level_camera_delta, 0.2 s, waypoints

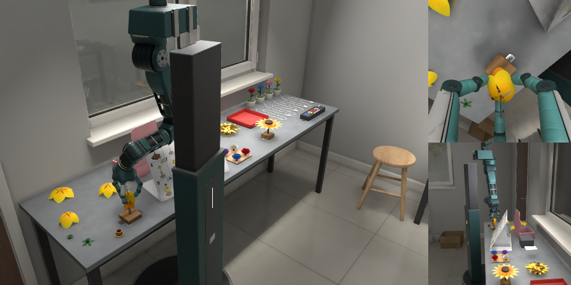R -357 885 1224, 0 100 0, 87 0 -49, 48, tips 0 -31 152, 28 16 152, -29 16 151. Base. Camera 996, 0 46 89, 100 0 0

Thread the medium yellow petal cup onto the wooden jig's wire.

R501518500500500500485t500504499i496499500m505493498
